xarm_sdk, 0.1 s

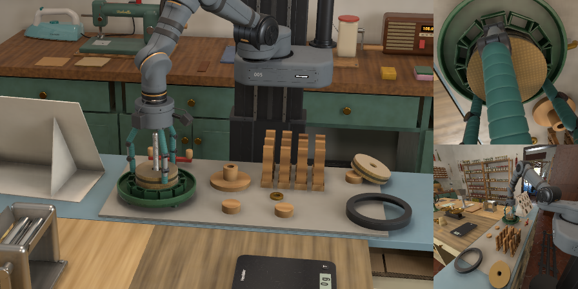R 552 -260 76, 0 0 -100, -87 -50 0, 111. Camera 2239 97 894, -91 -11 -40, -12 99 1
arm.set_servo_cartesian([552.2, -260.4, 75.9, 180.0, 0.3, -60.1])
arm.set_gripper_position(738)

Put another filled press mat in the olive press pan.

arm.set_servo_cartesian([552.2, -260.4, 74.9, 180.0, 0.3, -60.1])
arm.set_gripper_position(833)
